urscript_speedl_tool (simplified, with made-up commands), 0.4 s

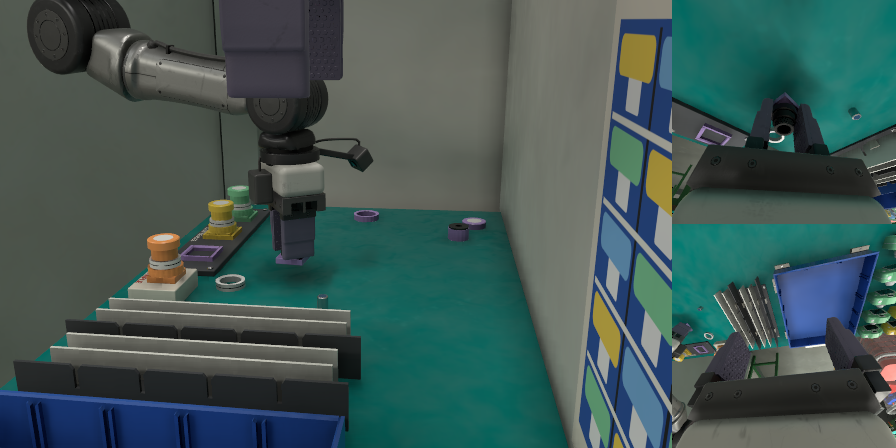R -24 22 375, 0 100 0, -16 0 -99, 94. L -55 258 781, 0 100 0, 38 0 -93, 28. Base. Camera 302, 0 29 96, 100 1 0

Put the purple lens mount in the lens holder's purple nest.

right: speedl(in_tool([0.000, 0.000, 0.000, 0.00, 0.00, 0.00]), a=5)
right: rq_move(0)
left: speedl(in_tool([-0.135, -0.159, -0.018, 0.01, 0.00, -0.17]), a=5)
left: rq_move(202)
set_base([0.000, 0.000, 0.000])
